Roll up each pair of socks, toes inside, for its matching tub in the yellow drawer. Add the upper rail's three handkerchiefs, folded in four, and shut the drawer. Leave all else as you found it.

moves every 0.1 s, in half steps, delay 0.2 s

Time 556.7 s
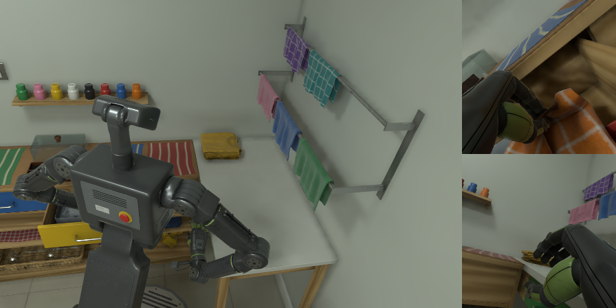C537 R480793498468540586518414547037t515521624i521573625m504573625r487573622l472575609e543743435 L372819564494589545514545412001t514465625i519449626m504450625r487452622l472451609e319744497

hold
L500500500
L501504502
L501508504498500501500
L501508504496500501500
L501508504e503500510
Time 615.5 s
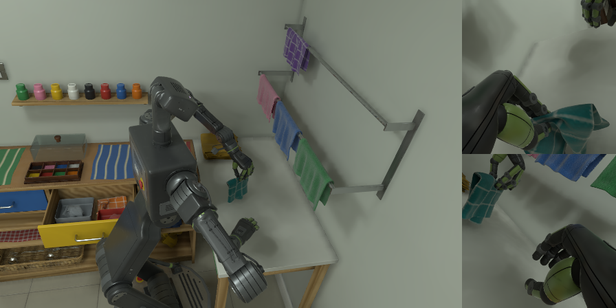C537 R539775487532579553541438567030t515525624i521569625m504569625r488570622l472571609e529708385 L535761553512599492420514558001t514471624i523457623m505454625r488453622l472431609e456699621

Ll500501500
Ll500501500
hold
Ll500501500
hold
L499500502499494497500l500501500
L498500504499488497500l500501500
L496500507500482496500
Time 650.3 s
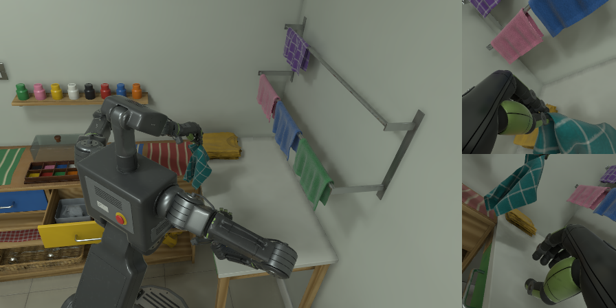C537 R510775493502579562503438579030t515525624i521569625m504569625r488570622l472571609e552708400 L485720561536590525426544449000t516459626i521447626m504450626r488453622l472451609e382704570

B500500421
B500500422
B500500424
B500500428
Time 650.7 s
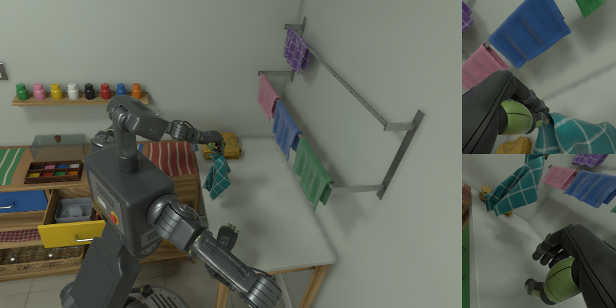C537 R518775473516579560521438576030t515525624i521569625m504569625r488569622l472571609e535708372 L509720545541590516416544468000t515459626i521447626m504450626r488453622l472451609e411704578

B500500433
B500500439
B500500446
B500500455
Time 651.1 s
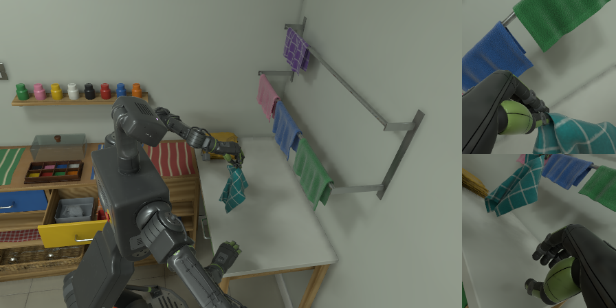C537 R520775453529579555537438569030t515525624i521569625m504569625r488570622l472571609e515708351 L527720525543590506411544487000t515459626i521447626m504450626r488453622l472451609e439704579

B500500464
B500500474
B500500484
B500500493
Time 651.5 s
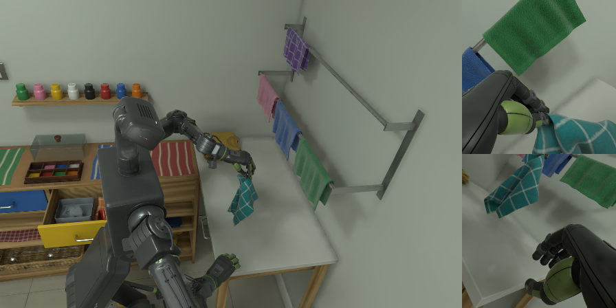C537 R519775440536579550547438563030t515525624i521569625m504569625r488570622l472571609e500708339 L537720510544590500410544500000t515458626i521447626m504450626r488453622l472451609e457704576

hold
hold
hold
hold
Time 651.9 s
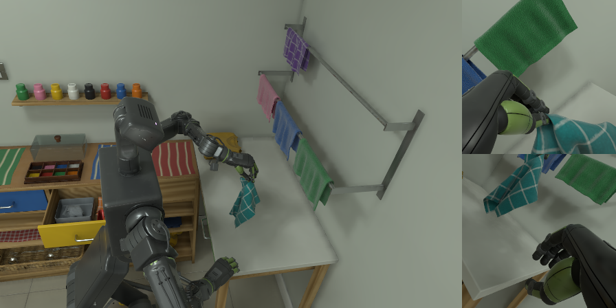C537 R518775437538579549549438562030t515525624i521569625m504569625r488570622l472571609e496708337 L538720507544590499410544503000t515458626i521447626m504450626r488453622l472451609e461704576

hold
hold
hold
hold
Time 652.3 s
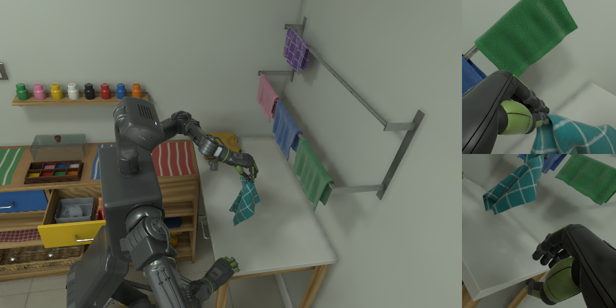C537 R518775437538579549549438562030t515525624i521569625m504569625r488570622l472571609e496708337 L538720507544590499410544502000t515458626i521447626m504450626r488453622l472451609e461704576

hold
hold
hold
hold
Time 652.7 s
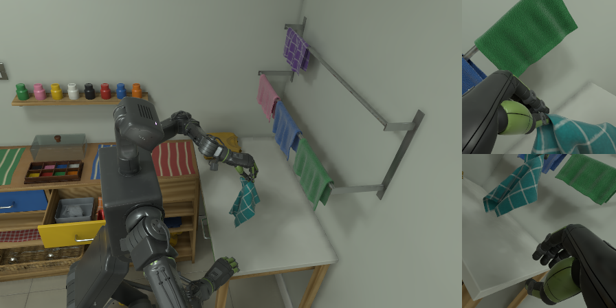C537 R518775437538579549549438562030t515525624i521569625m504569625r488570622l472571609e496708337 L538720507544590499410544502000t515458626i521447626m504450626r488453622l472451609e461704576

hold
hold
hold
hold
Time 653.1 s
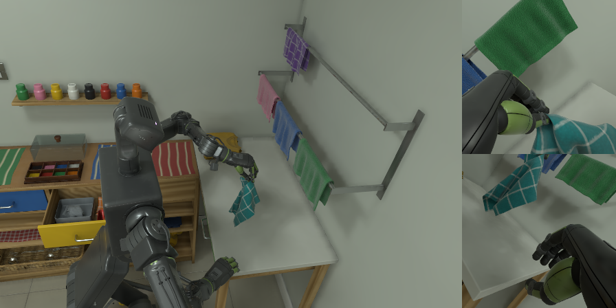C537 R518775437538579549549438562030t515525624i521569625m504569625r488570622l472571609e496708337 L538720507544590499410544502000t515458626i521447626m504450626r488453622l472451609e461704576

hold
hold
hold
hold
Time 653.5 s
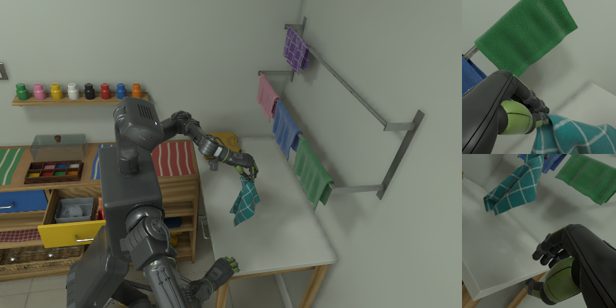C537 R518775437538579549549438562030t515525624i521569625m504569625r488570622l472571609e496708337 L538720507544590499410544502000t515458626i521447626m504450626r488453622l472451609e461704576

hold
hold
hold
hold
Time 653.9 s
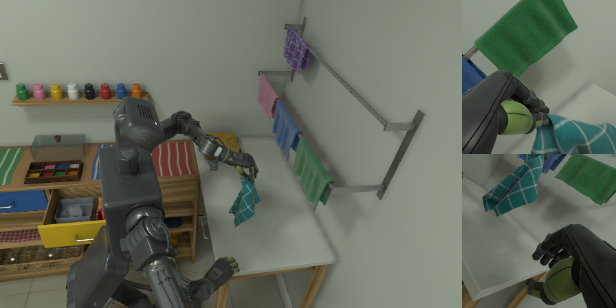C537 R518775437538579549549438562030t515525624i521569625m504569625r488570622l472571609e496708337 L538720507544590499410544502000t515458626i521447626m504450626r488453622l472451609e461704576

hold
hold
hold
R503506510500500506500t500497500i500502500m500502500r500502500l500502500 L497490503500504500500
R509512522501502515500t500495500i500505500m500505500r500505500l500505500 L497480508500508500500
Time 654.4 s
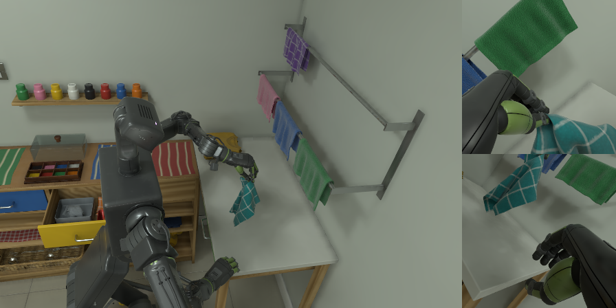C537 R518775437538579549549438562030t515525624i521569625m504569625r488570622l472571609e496708337 L538720507544590499410544502000t515458626i521447626m504450626r488453622l472451609e461704576

R515518535503504522500 L499470510500512500500
R518520545503504527500 L498466512500514500500
R517514548506502530500 L497464514498516499500
R510506550508502531500 L496464511499516497500
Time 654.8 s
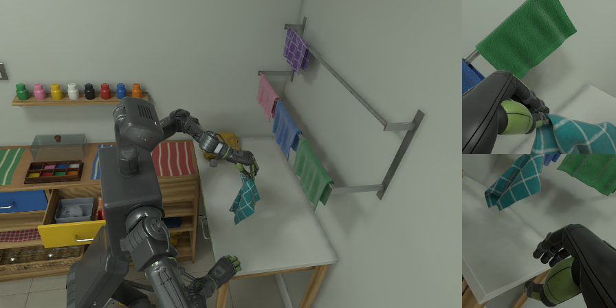C537 R520778441531582549556443560038t515521624i521573625m504573625r488574622l472576609e500711340 L538717508543590496410543508000t515458626i521447626m504450626r488453622l472451609e459702577

R506500549511504529500 L494464511501514498500
R503498550511502529500 L497468509500514500500
R503498550513502530500e533510533 L497468509498514499500
R503494550513502528500 L497470509498514499500
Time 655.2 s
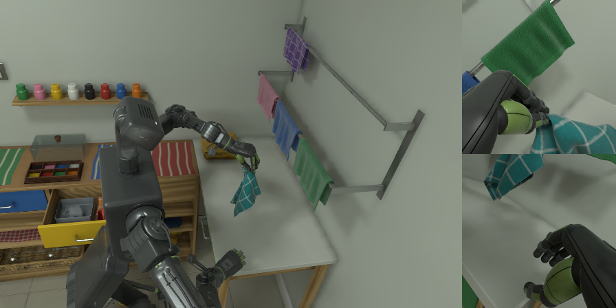C537 R523781453513583554569454556039t515520624i521574625m504574625r488574622l472576609e507715347 L538710510543590492412544518000t515458626i521447626m504450626r488453622l472451609e454698580

R502488547516502527500 L499472510500512500500
R500482547516502527500 L497472508500512500500
R499476544516502527500 L495474507500512500500
R502472543518502526500 L497474509500510500500
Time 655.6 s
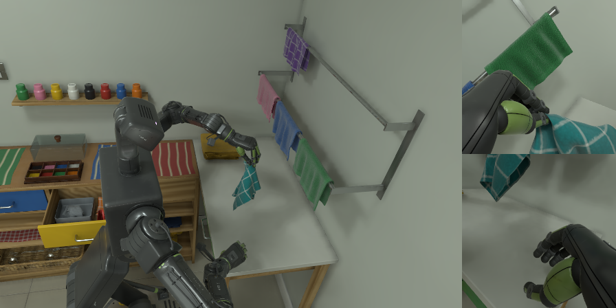C537 R523779464496578562579464550039t515520624i521574625m504574625r488574622l472576609e513718354 L538704512542590487414544526000t515458625i521447626m504450626r488453622l472451609e451696581

R502470541521502524500 L497472508500512500500
R500468540519500524500 L497470508501512498500e493484502
R504466537519500524500 L497470508501512498500
R504462537522502523500 L497474508500512500500
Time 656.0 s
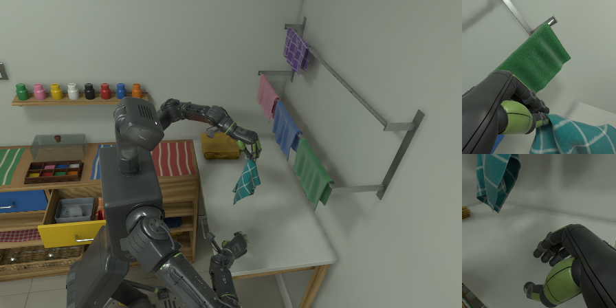C537 R523774474482566573586474545039t515520624i521574625m504574625r488574622l472576609e515720358 L537698514540590483417543534000t515458625i521447626m504449626r488453622l472451609e449694582

R504462531522502523500e489532507 L498480506500508500500
R507458528522502523500e483536505 L499484504500506500500
R508456524524502523500e483536505
R511456523524502523500e483536507
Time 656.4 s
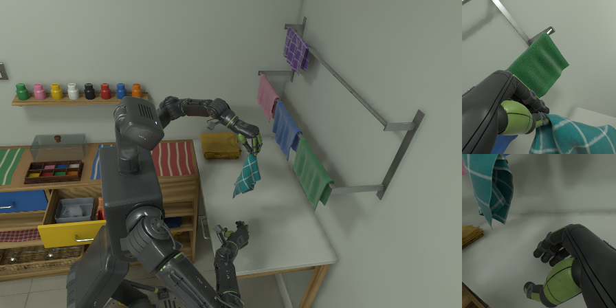C537 R524766482472550582590484541039t515520624i521574625m504574625r488574622l472576609e515725361 L537693515539590480420544541000t515458625i521447626m504449626r488453622l472451609e448691582

R512456521524502521500e481538510
R512454519525504520500e481538512
R514458515521504518500e481536512
R513460511519502517500e483532511 L496498499
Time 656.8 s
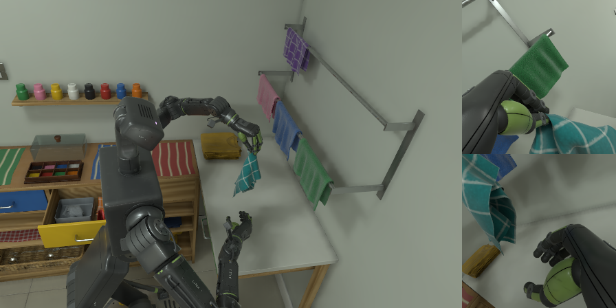C537 R526755488466530589592492538039t515520624i521574625m504574625r488574622l472576609e511732362 L537692515539590480420544542000t515458625i521447626m504449626r488453622l472451609e449691582

R510468508516502514500e486526510
R507478505512502508500e490520509
R504486501e494510504
R498494499502500501500e497504501
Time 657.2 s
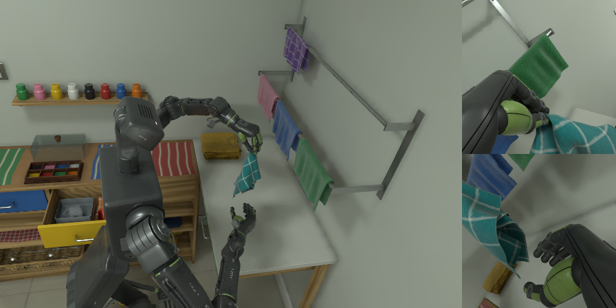C537 R529747491465512593594499535039t515520624i521574625m504574625r488574622l472576609e508739364 L537692515538590480420543542000t515458625i521447626m504449626r488453622l472451609e449691582

hold
hold
hold
hold
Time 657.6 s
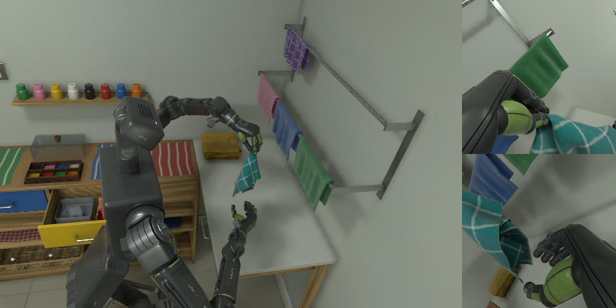C537 R530745491465509593594500535039t515520624i521574625m504574625r488574622l472576609e507740365 L537692515539590480420544542000t515458625i521447626m504449626r488453622l472451609e449691582

L499498497
R499498497 L499498496
hold
hold
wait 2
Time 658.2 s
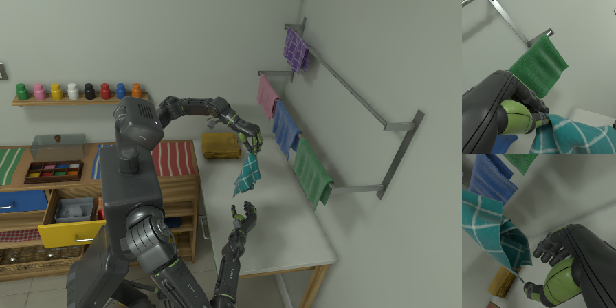C537 R530745491465509593594500535039t515520624i521574625m504574625r488574622l472576609e507740365 L538692515538590480420544542000t515458625i521447626m504449626r488453622l472451609e449691582

hold
hold
hold
hold
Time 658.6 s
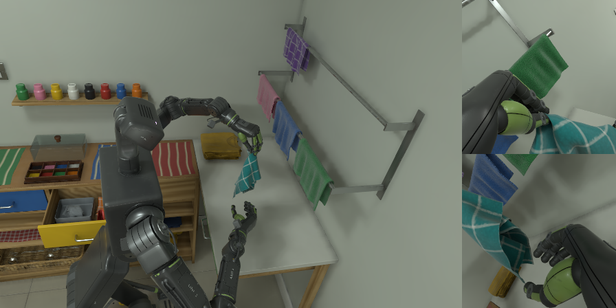C537 R530745491465509593594500535039t515520624i521574625m504574625r488574622l472576609e507740365 L538692515539590480420544542000t515458625i521447626m504449626r488453622l472451609e449691582

hold
hold
hold
hold
hold
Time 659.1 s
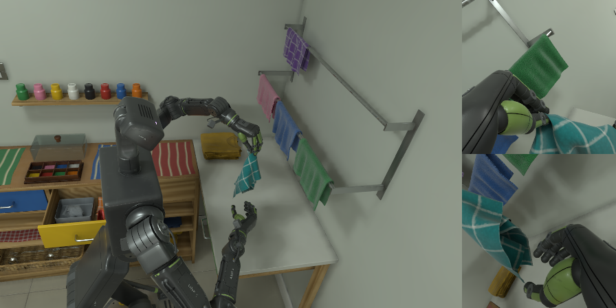C537 R530745491465509593594500535039t515520624i521574625m504574625r488574622l472576609e507740365 L538692515539590480420544542000t515458625i521447626m504449626r488453622l472451609e449691582

hold
R495500507i500499500
R492500516t500502500i499500500r500499500l500499500
R491500526t500501500i500499500m500498500
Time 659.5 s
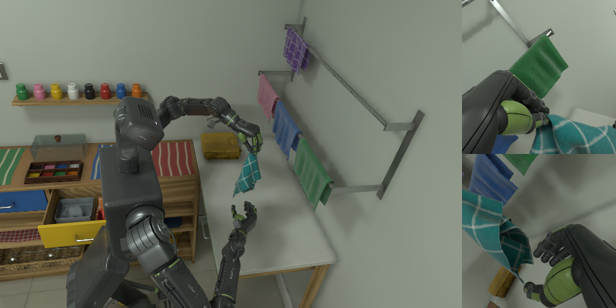C537 R530745491465509593594500535039t515520624i521574625m504574625r488574622l472576609e507740365 L538692515539590480420544542000t515458625i521447626m504449626r488453622l472451609e449691582

R489502532i500501500m500499500r500498500l500498500e504520531
R487502536t501506499i500497499m500498499
R485502535t500502500i500497500m500498500r500498500l500498500
R485500535t501505499m500498500
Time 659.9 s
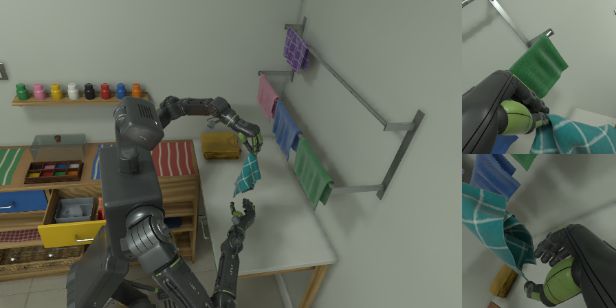C537 R529746497465509593594500535037t515521624i521574625m504573625r488573622l472575609e508743370 L538692515539590480420544542000t515458625i521447626m504449626r488453622l472451609e449691582

R488502534t500499501i500498501m500498501r500498500l500498500
R489500530t500504500i500498500m500499500
R488500528t500498501i500499500
R490500522t500499500m500499500
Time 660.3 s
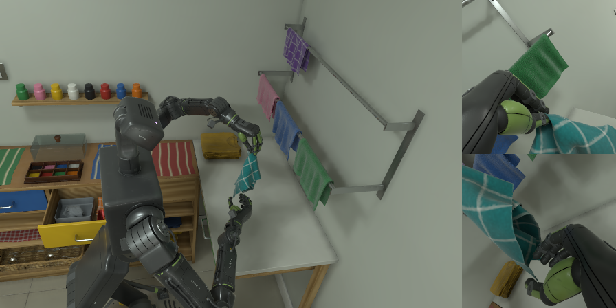C537 R526746505465509593594500535031t515525624i521571625m504571625r488571622l472573609e509746377 L538692515539590480420544542000t515458625i521447626m504449626r488453622l472451609e449691582

R495500515
hold
hold
hold
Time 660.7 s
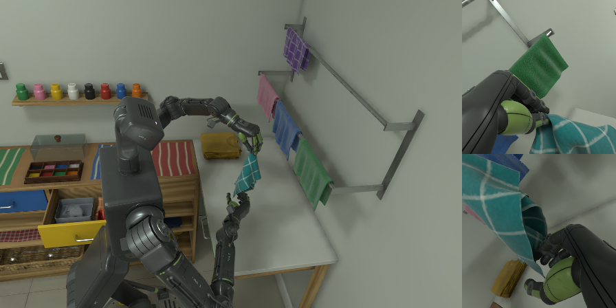C537 R524747510465509593594500535031t515524624i521570625m504570625r488570622l472572609e509749382 L538692515539590480420544542000t515458625i521447626m504449626r488453622l472451609e449691582

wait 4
Rt500505500i500495500m500495500r500495500l500495500
hold
Ri500495500m500494500r500494500l500495500
Rt500504500i500495500m500494500r500494500l500494500
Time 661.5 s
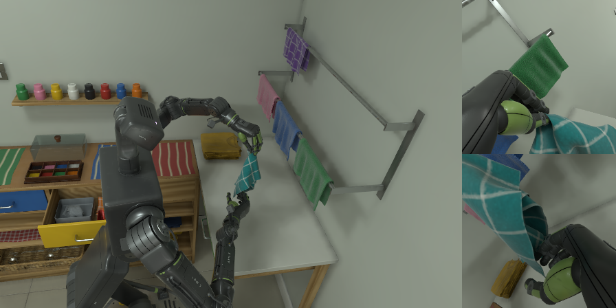C537 R524747510465509593594500535026t515526624i521567625m504567626r488568622l472570609e509749382 L538692515539590480420544542000t515458625i521447626m504449626r488453622l472451609e449691582

Rt500504500i500495500m500494500r500494500l500494500
R499498497t500504500i500495500m500494500r500494500l500494500
Rt500504500i500495500m500494500r500494500l500494500
Rt500504500i500495500m500494500r500494500l500494500
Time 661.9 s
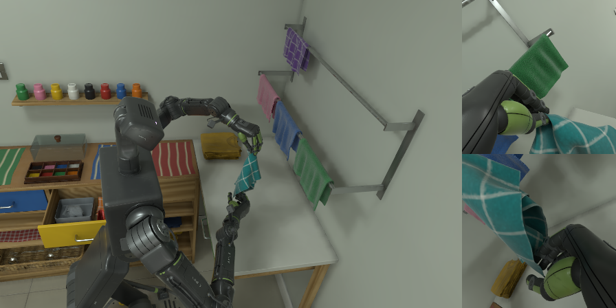C537 R524747510465509593594500535014t515532624i521561625m504560626r488560622l472562609e509749382 L538692515539590480420544542000t515458625i521447626m504449626r488453622l472451609e449691582

Rt500504500i500494500m500494500r500494500l500494500
Rt500505500i500494500l500495500
Rt499505500i500494499m500496499r500496499l501496500
Rt499505500i500494499m500495500r500495499l501495500
